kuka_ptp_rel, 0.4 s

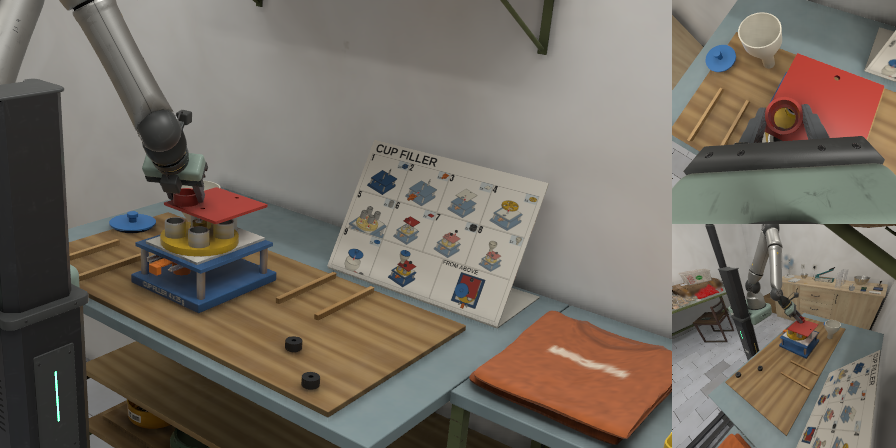R joints 67 27 -45 139 -75 -47 -140, 17 -444 999, 33 -57 -76, -86 -51 0, 50. Torso joints 594. Base. Camera -1266 688 1590, 58 -73 -35, -77 -64 5

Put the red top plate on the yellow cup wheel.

PTP_REL {A1 -1.01, A2 -0.04, A3 0.53, A4 0.43, A5 1.55, A6 0.68, A7 -0.41}
GRIP(40.0)
